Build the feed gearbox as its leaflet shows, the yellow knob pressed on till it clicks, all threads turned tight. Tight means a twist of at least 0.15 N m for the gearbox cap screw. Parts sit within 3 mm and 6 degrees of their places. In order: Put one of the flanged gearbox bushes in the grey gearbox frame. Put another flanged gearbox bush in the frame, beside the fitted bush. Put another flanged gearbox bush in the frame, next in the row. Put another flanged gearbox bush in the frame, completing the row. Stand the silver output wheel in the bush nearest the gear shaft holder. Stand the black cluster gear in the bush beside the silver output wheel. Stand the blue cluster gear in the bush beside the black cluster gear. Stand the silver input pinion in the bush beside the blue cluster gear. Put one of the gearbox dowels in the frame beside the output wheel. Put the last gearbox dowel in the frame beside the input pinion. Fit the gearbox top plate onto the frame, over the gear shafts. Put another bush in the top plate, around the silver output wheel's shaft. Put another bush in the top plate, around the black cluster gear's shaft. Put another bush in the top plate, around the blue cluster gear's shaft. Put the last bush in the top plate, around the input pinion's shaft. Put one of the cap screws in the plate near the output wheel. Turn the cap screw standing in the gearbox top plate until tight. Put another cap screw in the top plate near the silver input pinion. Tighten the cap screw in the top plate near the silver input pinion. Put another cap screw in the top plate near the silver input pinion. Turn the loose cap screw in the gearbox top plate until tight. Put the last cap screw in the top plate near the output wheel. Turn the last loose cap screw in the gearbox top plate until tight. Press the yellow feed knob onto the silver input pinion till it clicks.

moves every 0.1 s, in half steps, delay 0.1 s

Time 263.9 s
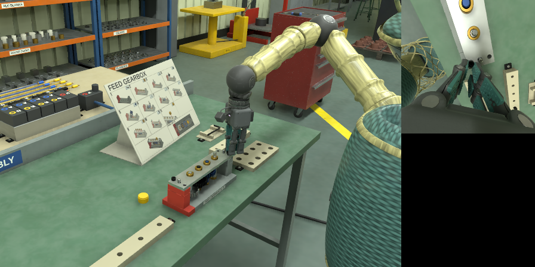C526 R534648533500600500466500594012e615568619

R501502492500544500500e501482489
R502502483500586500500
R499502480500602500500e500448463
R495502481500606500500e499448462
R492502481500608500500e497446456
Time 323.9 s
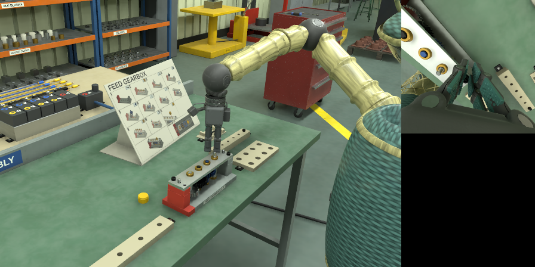C526 R516649539500600500527500596012e606569615

R510500515500612500500e523450481
R513500513502612499500e523450478
R516500510502610499500e522450474
R518500506502606499500e522448471
R515500503502586499500e517454473
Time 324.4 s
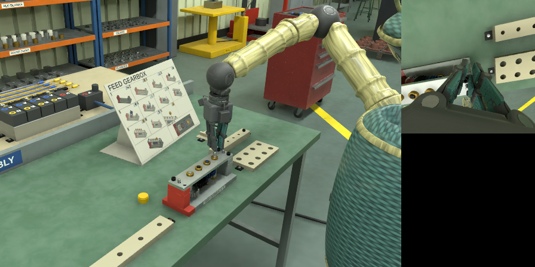C526 R520649542499600499597501525012e613556610

R511500501502560499500e510468478
R507500499502534499500e504482486
hold
hold
R497500500502480499510
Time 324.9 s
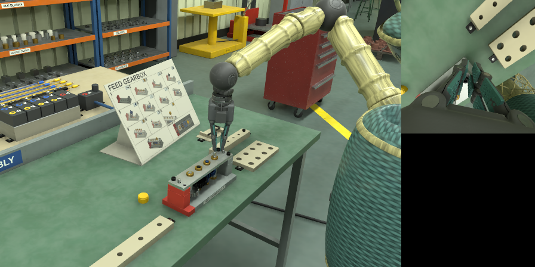C526 R521649542499600500600501495012e615551607

R493500498502456499508e489522515
R489500496499426498500
R483500496499404498500e478550526
R482500491500394500500e475554526
R484500487500390500500e474552522
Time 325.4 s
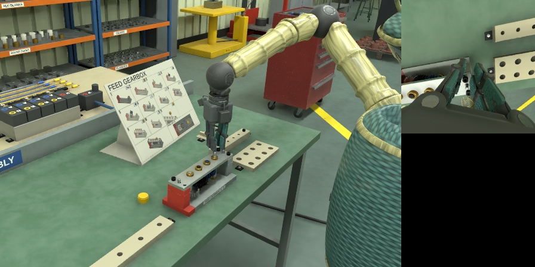C526 R518649541500600500579500562020e610562612

R487498485500388500500e474548519
R492500484500388500500e474546516
R496500483500388500500e477542514
R499502480500388500500e479542512
R501500489500438500480e488524507
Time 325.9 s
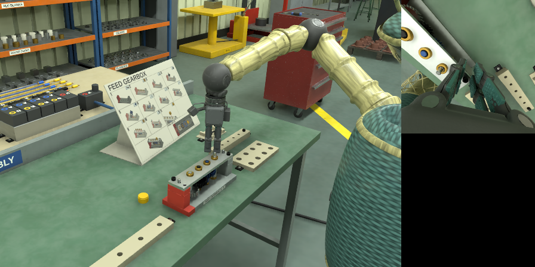C526 R516649537500600500495500600020e605571616

R501500504500528500500e505490496
R502500514500592500500e517466489
R504500517500612500500e521458485
R508500516500614500500e523454484
R512500514502610499500e523452481
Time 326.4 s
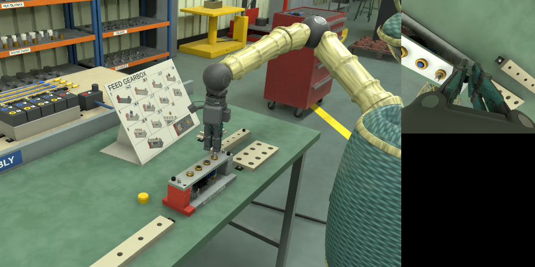C526 R517649540500600500551501586012e608566614

R515500511502608499500e523450478
R516500507502608499500e524448475
R518500506502604499500e521448472
R515500503502584499500e518456475
R510500499502554499510e510472481
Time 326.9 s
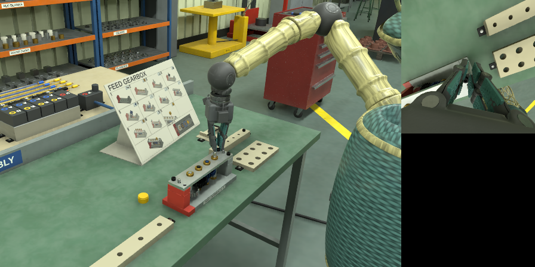C526 R520649542500600500599501516012e613556610

R500500497502492499507e496504501
R489500496502430499500e483534520
R483500496499400498500e476550528
R482502491499392498500e475552526
R484500487500390500500e475548521
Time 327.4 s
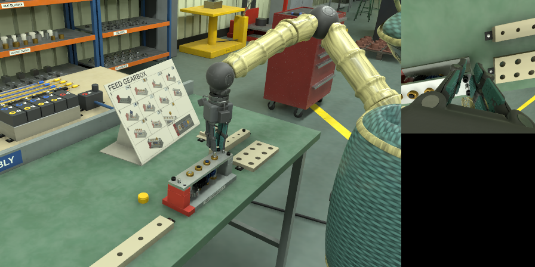C526 R518649541500600500578500562019e610562613

R487500485500390500500e476546518
R492500484500390500500e477546516
R496500483500388500500e479544515
R499500483500398500500e482538513
R501500486500424500500e486528509
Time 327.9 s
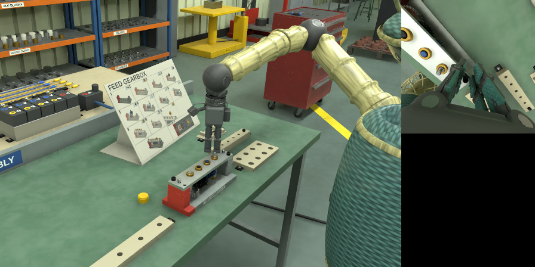C526 R516649537500600500488500599019e604574617

R501500494500470500481
R499500506500540500500e506486495
R500500516500592500500e515466490
R504500517500610500500e520458486
R507500518500612500500e523454484
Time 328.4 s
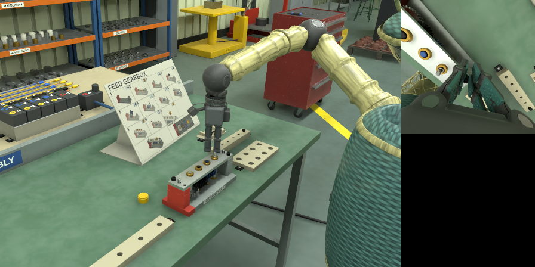C526 R516649538500600500517500599012e605572616

R510500515502610499500e523454481
R513500513502608499500e522452479
R515500508502606499500e522450476
R518500506502606499500e521448472
R515500503502588499500e517456473
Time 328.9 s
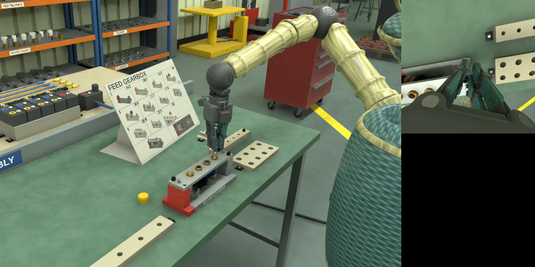C526 R520649542499600499596501526012e613557610

R511500501502562499510e510468478
R502500499502504499508e497498497
R489500496502438499500e483530517
R483500496500402497500e476548525
R482500491499392498500e476550525
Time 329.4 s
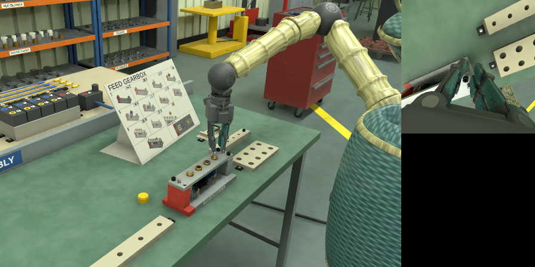C526 R520649542500600500595500532020e613556610

R484500487500392500500e475550523
R488500486500390500500e475546521
R490500485500388500500e477546516
R493500482500388500500e479544515
R497500481500394500500e479540512
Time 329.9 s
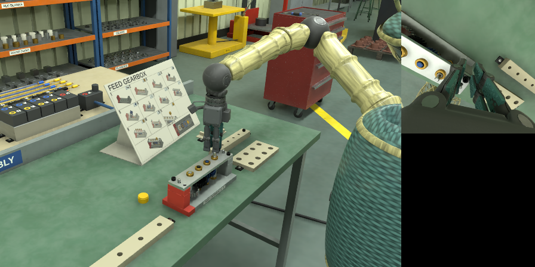C526 R516649538500600500510500599020e605572616

R501500486500418500500e484532508
R502500493500458500480
R501500504500526500500
R500500513500584500500e514466488
R501500517500610500500e519462489
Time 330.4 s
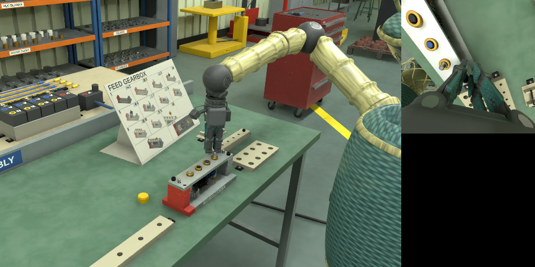C526 R516649537500600500492500600012e604574617

R507500518500614500500e521458485
R510500515502610499500e523454484
R513500513502608499500e523452481
R516500510502608499500e522450476
R516500507502608499500e524448472
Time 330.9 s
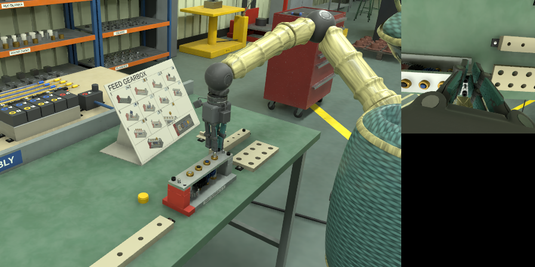C526 R518649541500600499582501557012e610563613

R515500503502592499500e519452473
R511500501502568499500e512464477
R507500499502540499500e506478485
R504500499502516499500
hold
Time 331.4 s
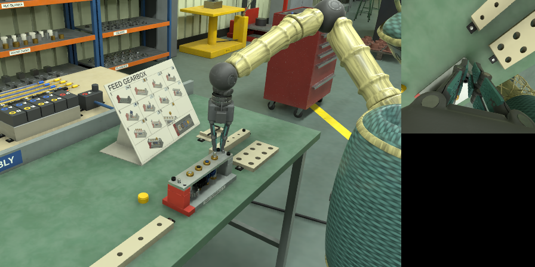C526 R521649542500600500600500496012e615553608

hold
R497500500500480500510
R493500498500456500508e490522513
R487500497502428499500e482538523
R483500496500406497500e476548525
